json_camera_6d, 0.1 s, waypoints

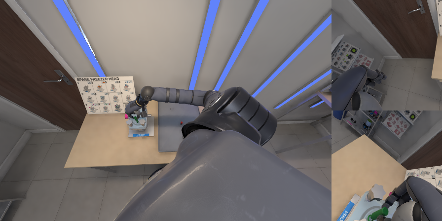R -189 42 682, 0 55 84, -100 4 -3, 3, tips 16 33 124, 16 58 125, 7 45 63, -10 43 56, -22 42 51. L -571 280 131, 0 55 83, 74 56 -37, 96, tips 15 12 123, 21 -106 124, 4 -106 125, -13 -107 122, -28 -104 102. Base. Head -48 56. Camera 800, 0 -55 -83
{"right": {"position": [-0.189, 0.042, 0.682], "rotation": [0.047, 0.836, -0.547, -0.999, 0.038, -0.028], "gripper": 0.003, "thumb": [0.016, 0.033, 0.124], "index": [0.016, 0.058, 0.125], "middle": [0.007, 0.045, 0.063], "ring": [-0.010, 0.043, 0.056], "little": [-0.022, 0.042, 0.051]}, "left": {"position": [-0.571, 0.280, 0.131], "rotation": [0.668, -0.620, 0.412, 0.744, 0.556, -0.370], "gripper": 0.096, "thumb": [0.015, 0.012, 0.123], "index": [0.021, -0.106, 0.124], "middle": [0.004, -0.106, 0.125], "ring": [-0.013, -0.107, 0.122], "little": [-0.028, -0.104, 0.102]}, "base": [0.000, 0.000, 0.000], "head": [-0.839, 0.985]}

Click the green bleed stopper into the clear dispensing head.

{"right": {"position": [-0.187, 0.042, 0.683], "rotation": [0.047, 0.831, -0.554, -0.999, 0.028, -0.043], "gripper": 0.000, "thumb": [0.017, 0.044, 0.121], "index": [0.018, 0.047, 0.122], "middle": [0.007, 0.045, 0.063], "ring": [-0.010, 0.042, 0.056], "little": [-0.022, 0.042, 0.051]}, "left": {"position": [-0.571, 0.280, 0.131], "rotation": [0.668, -0.620, 0.412, 0.744, 0.557, -0.369], "gripper": 0.096, "thumb": [0.015, 0.012, 0.123], "index": [0.021, -0.106, 0.124], "middle": [0.004, -0.106, 0.125], "ring": [-0.013, -0.107, 0.122], "little": [-0.028, -0.104, 0.102]}, "base": [0.000, 0.000, 0.000], "head": [-0.828, 0.988]}
